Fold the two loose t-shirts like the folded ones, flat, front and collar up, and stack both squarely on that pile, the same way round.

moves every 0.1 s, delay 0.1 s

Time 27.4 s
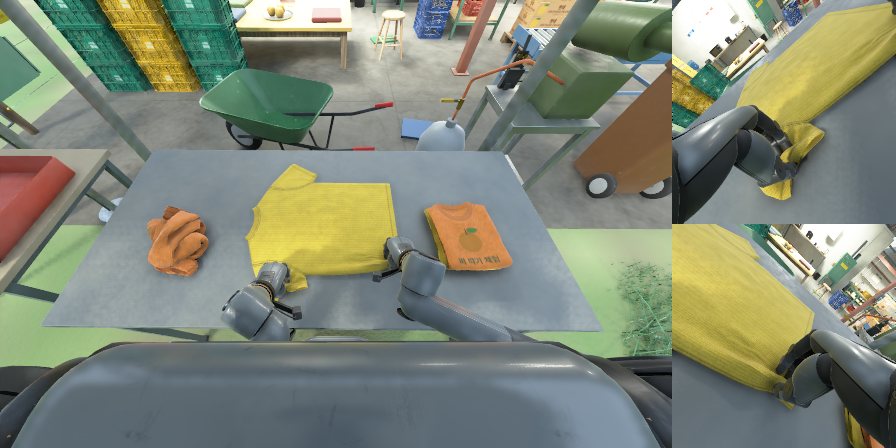C558 R542659315500600500501500600011t517534624i525562624m506560625r486558621e612598233 L465658297500600500500500400016t516471624i525439625m506438625r486438621e430604190 E500558

R500501503t500506500i500496500m500495500r501494500 L500502503t501494500i499507500m500505500r501506500
Rt500506499i500496500m500495500r501494499 L500502502t500494500i499507500m500506500r501506500
Rt500507499i500496500m500495500 Lt500494500i499507499m500506500r501506500
Rt500507499i500495500m500494499 Lt500493499i499507498m500506499r501506500
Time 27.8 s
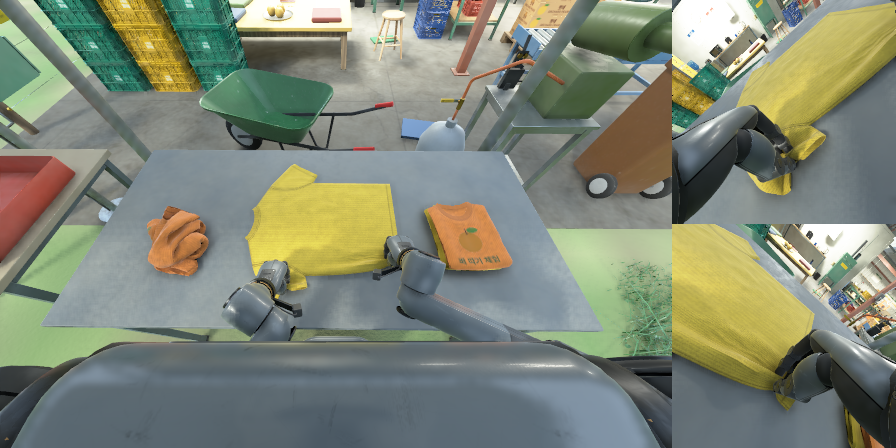C558 R542659316500600500501500600001t517538624i524557625m506554625r487550621e611598234 L465658298500600500500500400004t517465624i524445626m506444625r487445621e430605191 E500558

Ri500495500m500494500 Lt500492499m500506499r500505499
Rt500502499i499494500m500498499r500499500 Lt500496499i500503499m500504499
Ri499493499m500499499 Lt502481493i499512496m500506497
Rt501506498i500496498m500497498 Lt505466484i498521491m500510494r500501500
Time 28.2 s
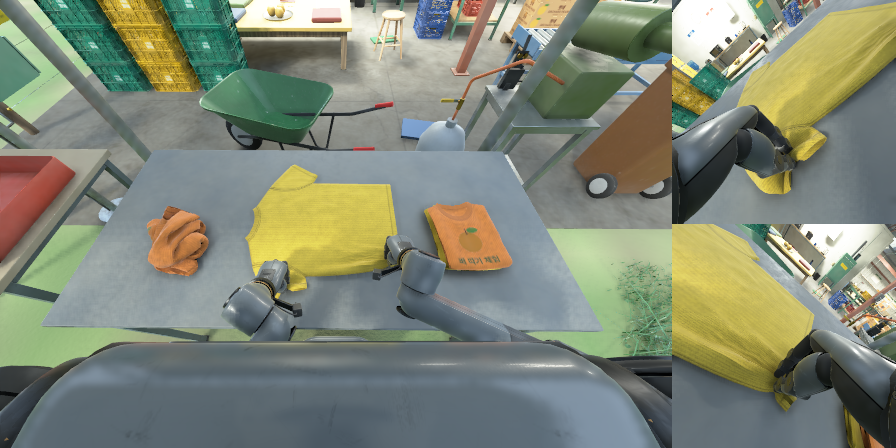C558 R542659316500600500501500600000t516538625i524554626m506552626r487548621e611598234 L465658298500600500500500400000t516464625i524447626m506447626r487452621e430605191 E500558

R501502500t502522493i499490495m500492497 Lt507456475i498527486m500513492
Rt505536484i499483491m500488495
Rt507546475i498478487m500486493 Lt507457476
Ri498477487m500485492
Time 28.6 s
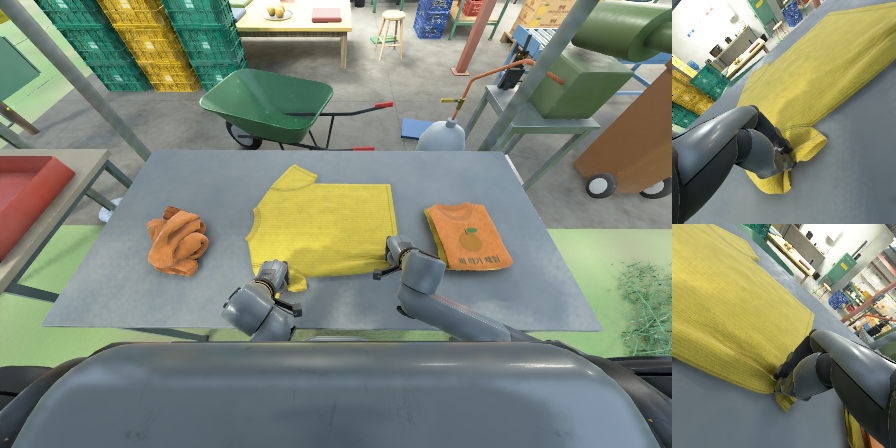C558 R542659316500600500501500600000t516538625i524551625m506551625r487547621e611598234 L465658298500600500500500400000t515462624i524448625m506447625r487452621e430605191 E500558

hold
hold
R501499501 L500495501
R501496501 L500488503
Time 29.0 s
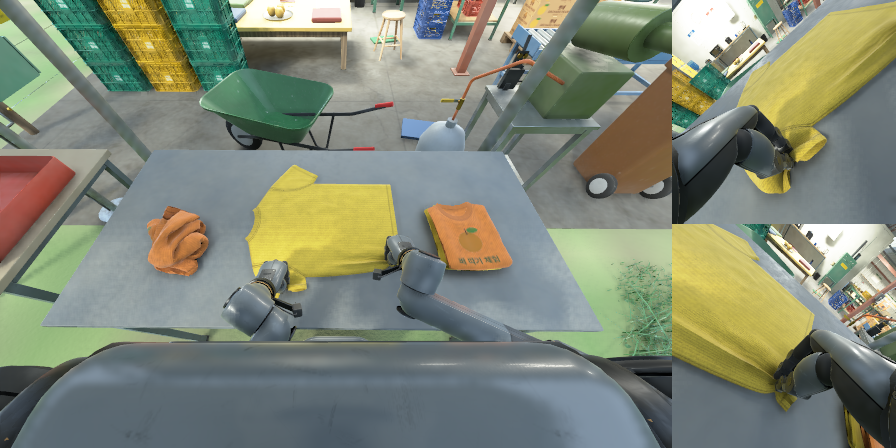C558 R542659316500600500501500600000t515540624i524551625m506551626r487547621e612598234 L465658298500600500500500400000t515462624i524448625m506447625r487452621e430605191 E500558

R501493501 L500483505
R501492502 L500481506
R501491502 L500480508
R501491503 L500480510
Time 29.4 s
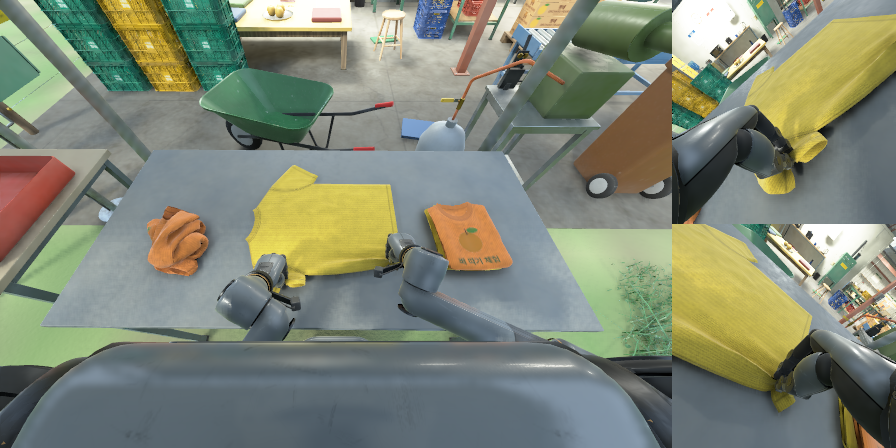C558 R543656316500600500501500600000t515541624i524551625m506551626r487547621e612597234 L465650300500600500500500400000t515462624i524448625m506447625r487452621e430606193 E500558

R500491504 L500480513
R500491505 L500481515
R501492506e503496507 L500481518
R501492507 L500483520
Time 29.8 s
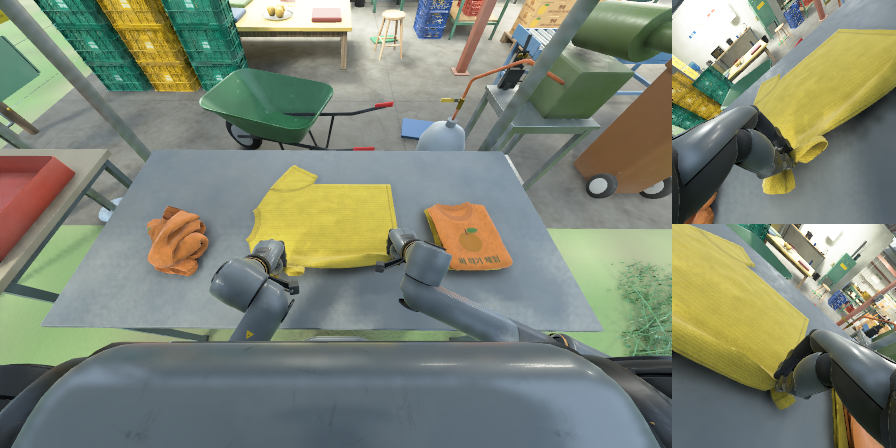C558 R543652318500600500501500600000t515541624i524551625m506551626r487547621e613597236 L465642306500600500499500400000t515462624i524448625m506447625r487452621e431610199 E500558

R500494508 L499486521
R500495509 L500490521
R500497509 L500492521
R500497509 L500494522
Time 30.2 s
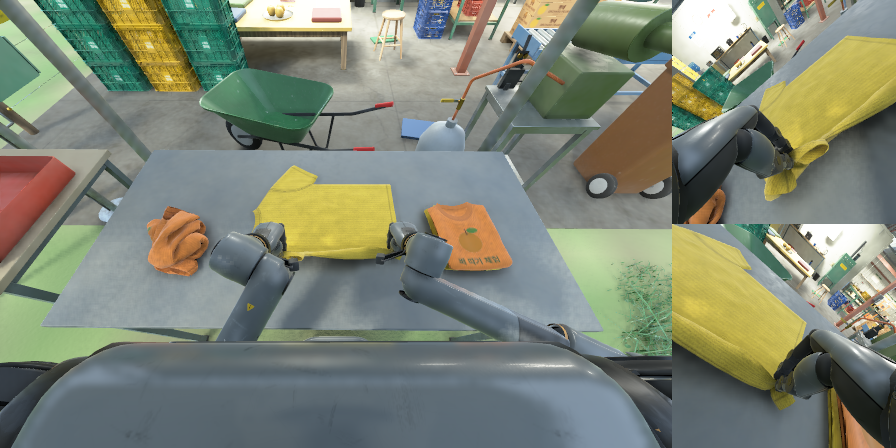C558 R543649322500600500501500600000t515541624i524551625m506551626r487547621e613596239 L465636315500600500499500400000t515462624i524448625m506447625r487452621e433616211 E500558

R500498509 L500495521
R500498508 L499496520501500501500
R500498508 L500498518
R500499507 L500499516
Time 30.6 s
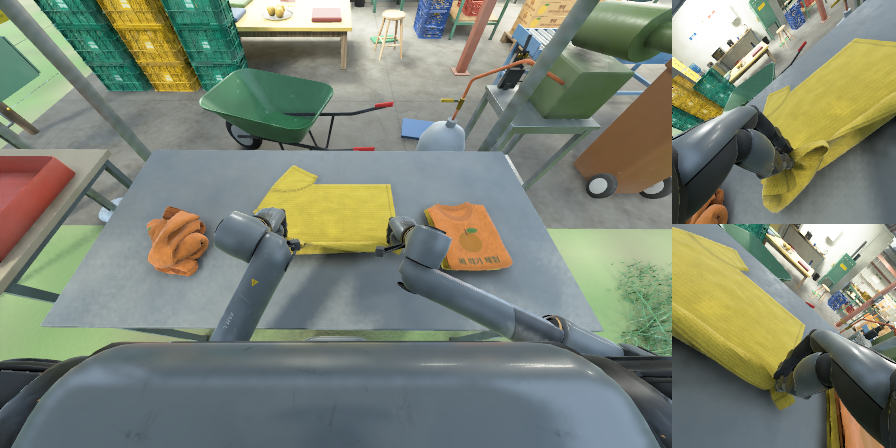C558 R543648326500600500501500600000t515541624i524551625m506551626r487547621e612597242 L465634324499600500499500400000t515462624i524448625m506447625r487452621e435620221 E500558

L500499509
L500499503
hold
hold
